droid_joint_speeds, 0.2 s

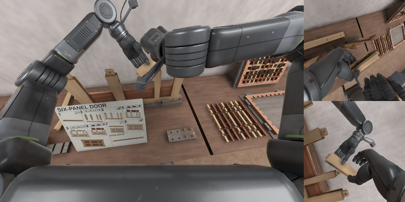R joints 111 27 -86 132 45 -87 58, 416 -12 460, 62 -17 -77, 66 65 39, 50, tips 15 14 124, 21 79 125, 4 80 125, -12 80 121, -28 81 109. L joints 82 26 -61 78 108 -92 75, 453 15 401, -68 -61 -41, -61 16 77, 23, tips 16 -28 124, 21 -66 125, 4 -65 125, -13 -63 122, -27 -62 109. Torso joints 390. Base. Head 0 55. Camera 64 0 672, 57 0 -82, 0 -100 0

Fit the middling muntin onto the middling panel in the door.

[0.07, -0.02, 0.05, 0.00, 0.10, -0.03, 0.01, 0.47, 0.000, 0.000, 0.000, 0.000, 0.000, 0.000, 0.000, 0.000, 0.000, 0.000, 0.000, 0.000, 0.000, 0.000, 0.000, 0.18, 0.28, 0.01, 0.14, -0.24, -0.18, -0.29, 0.92, 0.000, 0.000, 0.000, 0.000, 0.000, 0.000, 0.000, 0.000, 0.000, 0.000, 0.000, 0.000, 0.000, 0.000, 0.000, 0.000, 0.000, 0.000, 0.00, 0.00, 0.00]
